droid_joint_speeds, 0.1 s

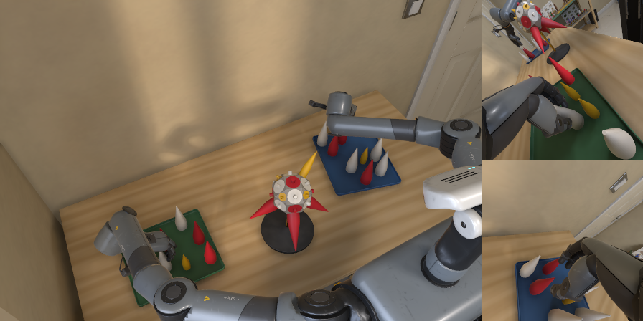R joints 64 53 -75 79 46 -83 106, 695 -319 161, -1 -1 -100, 50 -87 0, 45, tips 16 16 124, 26 77 125, 6 77 125, -13 40 66. L joints 52 63 -63 52 127 -78 -103, 559 428 71, 0 -1 -100, 0 100 -1, 19, tips 17 -28 123, 25 -63 124, 6 -64 125, -13 -40 64. Torso joints 737. Base. Camera -67 445 1253, 56 -27 -78, -47 -88 -3

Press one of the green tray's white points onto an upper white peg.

[0.00, 0.02, 0.01, 0.03, 0.00, -0.01, 0.00, 0.53, 0.000, 0.000, 0.000, 0.000, 0.000, 0.000, 0.000, 0.000, 0.000, 0.000, 0.000, 0.000, 0.23, 0.37, -0.26, 0.40, 0.25, 0.01, 0.17, 0.95, 0.000, 0.000, 0.000, 0.000, 0.000, 0.000, 0.000, 0.000, 0.000, 0.000, 0.000, 0.000, -0.004, 0.000, 0.000, 0.00]
